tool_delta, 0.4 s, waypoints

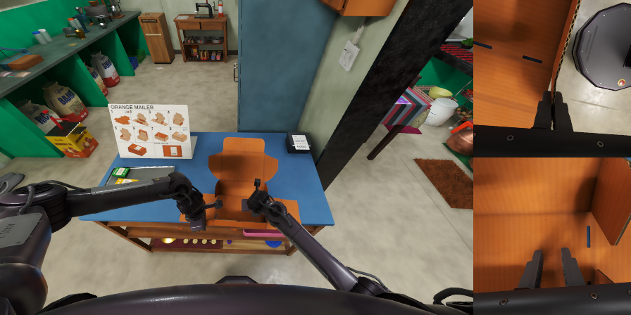R 77 760 333, 0 95 31, 100 0 0, 25. L -137 731 253, 8 100 3, 12 2 -99, 2. Base. Head 0 50. Camera 1577, 0 77 64, 100 0 0

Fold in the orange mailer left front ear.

R499501507500500500501 L500496500495501512501 B500500500
